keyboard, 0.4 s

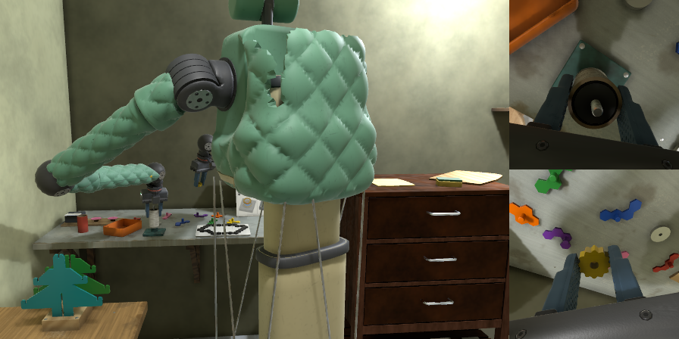R -269 349 1904, -22 95 21, -64 3 -77, 30. L -456 462 1755, -13 95 27, 90 0 43, 44. Base. Camera 553, 0 15 99, 100 0 0

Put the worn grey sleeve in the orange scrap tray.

R> x8 L> r5 w1 x5
